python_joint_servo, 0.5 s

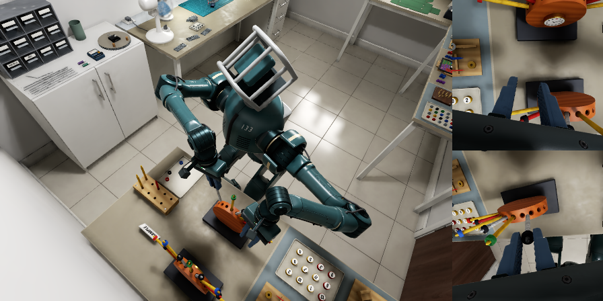R joints 122 -6 -87 72 -53 83 -113, 355 171 285, -8 28 -96, 24 -93 -29, 17. L joints 135 84 -101 121 -81 100 -143, 373 369 242, 34 0 -94, -1 -100 0, 30. Torso joints 274. Base. Camera 610 473 1036, -40 -42 -81, -78 62 7
right.servo_j([2.124, -0.107, -1.521, 1.261, -0.923, 1.452, -1.970])
right.gripper.move(0.017)
left.servo_j([2.348, 1.465, -1.769, 2.118, -1.412, 1.740, -2.488])
left.gripper.move(0.030)
torso.move(0.274)
base.move(0.000, 0.000, 0.000)

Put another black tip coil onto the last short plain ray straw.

right.servo_j([2.111, -0.143, -1.529, 1.264, -0.936, 1.408, -1.984])
right.gripper.move(0.011)
left.servo_j([2.347, 1.467, -1.769, 2.118, -1.412, 1.738, -2.489])
